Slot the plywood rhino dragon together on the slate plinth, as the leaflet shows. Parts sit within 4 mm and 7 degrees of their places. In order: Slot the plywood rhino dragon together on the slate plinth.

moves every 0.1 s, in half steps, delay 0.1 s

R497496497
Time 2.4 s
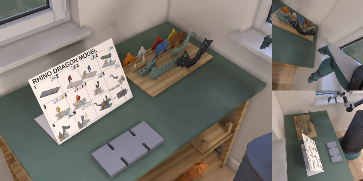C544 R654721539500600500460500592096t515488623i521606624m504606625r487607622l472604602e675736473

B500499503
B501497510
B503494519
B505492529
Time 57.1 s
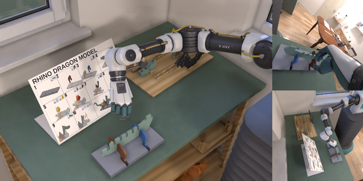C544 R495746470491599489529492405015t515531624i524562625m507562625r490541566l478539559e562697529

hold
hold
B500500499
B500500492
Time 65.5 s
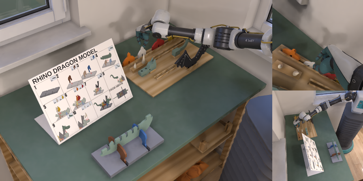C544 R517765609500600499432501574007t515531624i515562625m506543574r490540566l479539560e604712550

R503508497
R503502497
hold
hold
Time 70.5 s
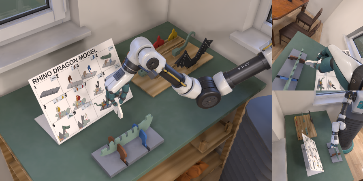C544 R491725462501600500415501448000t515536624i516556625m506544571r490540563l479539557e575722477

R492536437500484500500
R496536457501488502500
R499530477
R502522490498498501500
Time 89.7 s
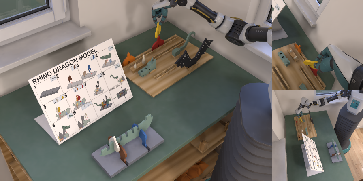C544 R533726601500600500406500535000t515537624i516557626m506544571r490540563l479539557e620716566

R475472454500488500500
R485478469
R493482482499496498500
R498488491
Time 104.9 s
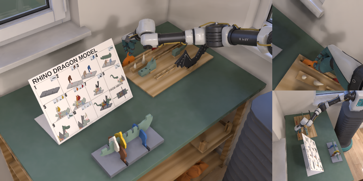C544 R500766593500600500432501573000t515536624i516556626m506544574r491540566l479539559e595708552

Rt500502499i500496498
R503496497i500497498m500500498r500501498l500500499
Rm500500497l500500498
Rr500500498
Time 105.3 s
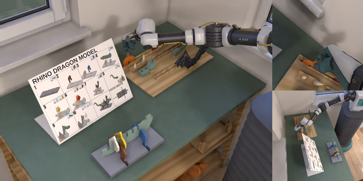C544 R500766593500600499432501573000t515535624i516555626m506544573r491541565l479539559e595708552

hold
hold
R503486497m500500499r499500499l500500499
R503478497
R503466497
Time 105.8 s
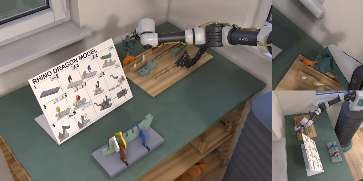C544 R500764593500600500432501573000t515535624i516555625m507544571r490540563l478539557e595707553

R504456499
R506440501502500499500
R507430502505498496500
R504416483511492491500
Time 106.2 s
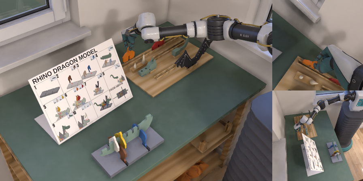C544 R500756593501600500432500573000t515535624i516555625m507544571r490540563l478539557e597701557

R504412458516486484500
R503418438520480481500
R507432430523476481500
R507444424523474484500e494492499
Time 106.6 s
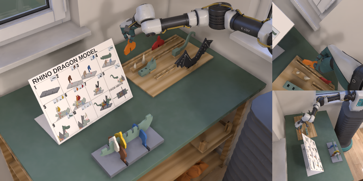C544 R500740585511599513424499565000t515535624i516555625m507544571r490540563l478539557e596689561

R509452420521472485500
R509462410518472488500
R508470400518470490500
R506480391512468493500
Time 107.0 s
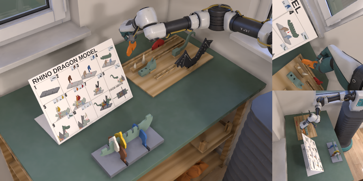C544 R501731569515594531413498549000t515535624i516555625m507544571r490540563l478539557e595690560

R504486388508466494500
R502494387502468496500
R500502386496470495500
R499506389492470496500
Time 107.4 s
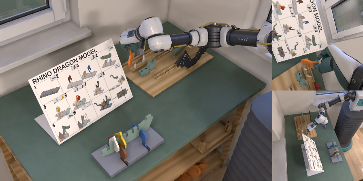C544 R502729546510592538404500527000t515535624i516555625m507544571r490540563l478539557e592707550

R496508392489470496500
R495510390488468495500
R495510390485468494500
R495506390485468494500
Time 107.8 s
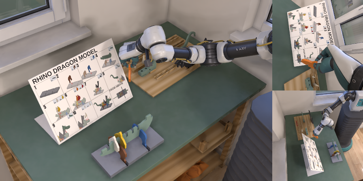C544 R501731523506594533400504504000t515535624i516555625m507544571r490540563l478539557e588721535

R495504393483468496500
R495504390483466496500
R496502392483466496500
R498500390483466496500
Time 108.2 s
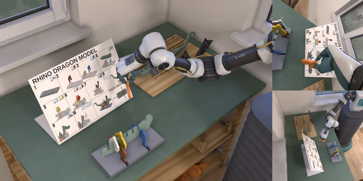C544 R499733500502597523402507480000t515535624i516555625m507544571r490540563l478539557e584728519

R499496392483466498500
R500496393483466498500
R501494398483468498500
R505494405486470499500
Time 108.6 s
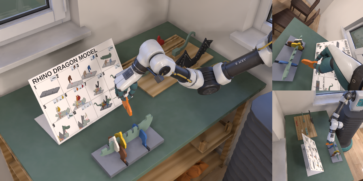C544 R499733477500599512410506456000t515535624i516555625m507544571r490540563l478539557e581730504

R505494415487472500500
R507500430489476499500t501503499i500498499
R507502445490482500500
R506504464493488501500
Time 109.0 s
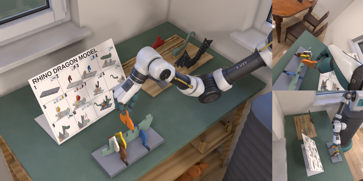C544 R499733459500600503421501439000t515536624i516556625m507544571r490540563l478539557e580730491

R505506481496494501500
R504504492497496500500
hold
R504496499500500500500
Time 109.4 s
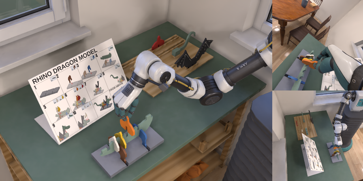C544 R500735457500600500423500436000t515536624i516556625m507544571r490540563l478539557e580731490

hold
R503496497
hold
hold
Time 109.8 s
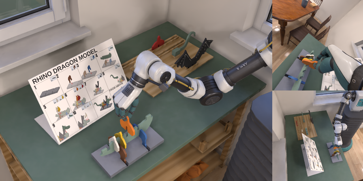C544 R500735456500600500423500436000t515536624i516556625m507544571r490540563l478539557e580731490

hold
R503496500
R501498502
hold
hold
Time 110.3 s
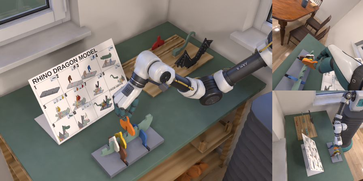C544 R500735457500600500423500436000t515536624i516556625m507544571r490540563l478539557e580731491

hold
R503498500503500503500
R503504500504502505500
R504512499502502506500
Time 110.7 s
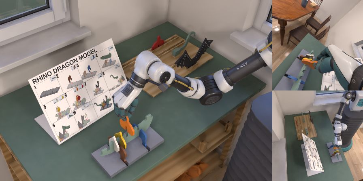C544 R500735457499600501423500436000t515536624i516556625m507544571r490540563l478539557e580731491

R504518499
R503518500
R502518499501500502500
R502518499
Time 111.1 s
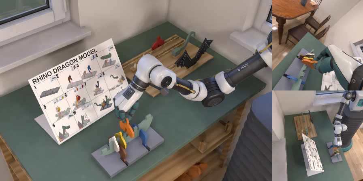C544 R500739457497600502423499437000t515536624i516556625m507544571r490540563l478539557e583734491

R503520497
R502524499
R503530500
R504532499
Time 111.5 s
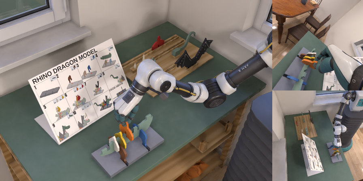C544 R499744457496600503423499437000t515536624i516556625m507544571r490540563l478539557e585735491

R504528499
R503520497
R502512499
hold
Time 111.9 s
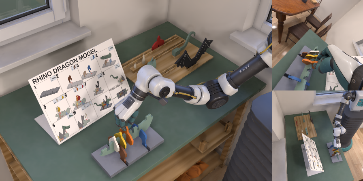C544 R500751457496600502423499437000t515536624i516556625m507544571r490540563l478539557e588737491

hold
hold
Rt500501500i500499500
Rt500501500i500499500
Rt500498500i500502500
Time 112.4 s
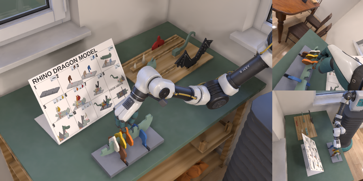C544 R499751457496600502423499437000t515535624i516556626m507544571r490540563l478539557e588737491

hold
hold
Ri499503500m500500501r500500501
R504494499m500500502r500500502l500500502
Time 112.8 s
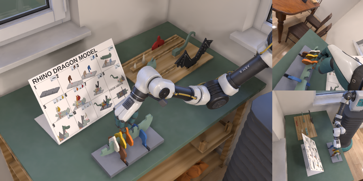C544 R499751457496600502423499437002t515534624i516558625m507544571r490540563l478539557e588737491

R504490499
R502482499i500501500m500500502r500500502
R502472499l501500501
R500464513500504500500m500500501
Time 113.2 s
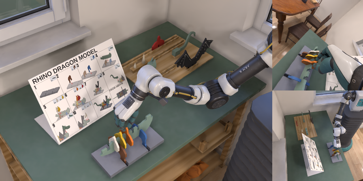C544 R499749457496600502423499437003t515534624i516560625m507544573r490540565l478539559e587737491

R498462538500510500500r500500501
R495468566499518498500t500497500i500503500
R492480587499524498500
R491492599500528500500
